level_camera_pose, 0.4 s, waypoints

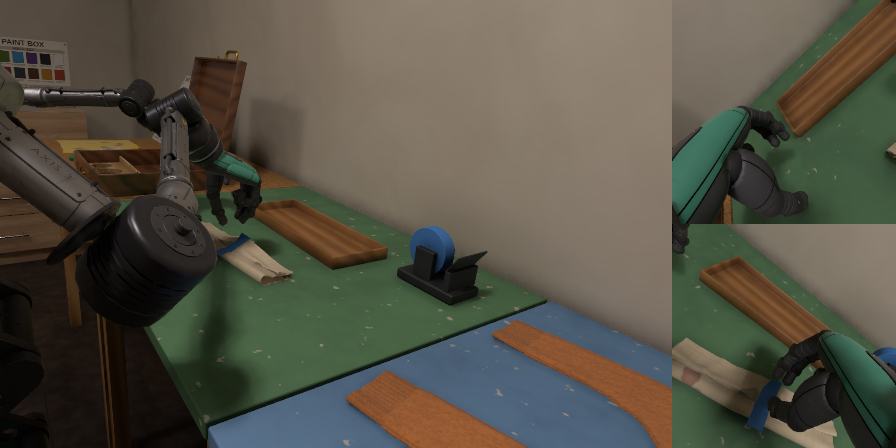R -164 265 810, -1 99 11, 75 -7 66, 20, tips 15 28 124, 24 63 125, 6 63 125, -10 40 66, -21 39 59. L -265 261 1028, 16 98 9, -89 18 -42, 64, tips 15 -7 125, 23 -86 125, 6 -86 125, -10 -40 66, -21 -39 60. Base. Camera 1120, 3 31 95, 100 -8 0
R459566452499599511575493566020t500500500i500500500m500500500r500500500l500500500 L434565507516598509411518458064t500500500i500500500m500500500r500500500l500500500 B500500500

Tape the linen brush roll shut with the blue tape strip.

R456572450501600499575500566000t501517495i499490497m499490497r500501497l500500497 L434565507516598509411518458063t500500499
